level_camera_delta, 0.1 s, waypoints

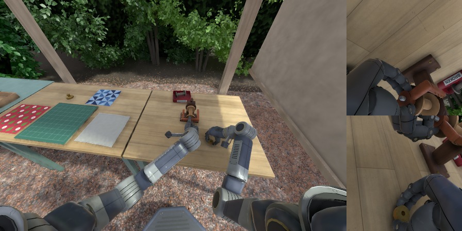R 232 621 388, 0 100 0, -67 -1 74, 20, tips 15 28 124, 23 63 125, 6 64 126, -10 40 64, -21 39 58. L 99 513 465, 17 -3 99, -10 -99 -1, 18, tips 14 -29 124, 23 -61 125, 6 -64 125, -10 -43 56, -22 -42 51. Base. Camera 637, 0 71 70, 100 0 0

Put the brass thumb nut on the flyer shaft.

R500500500501499500485t501516496i499493498m500491497r500500497l501500498 L500501501500500500486t500498500i500501499m500501500r500500500l501501502 B500499500
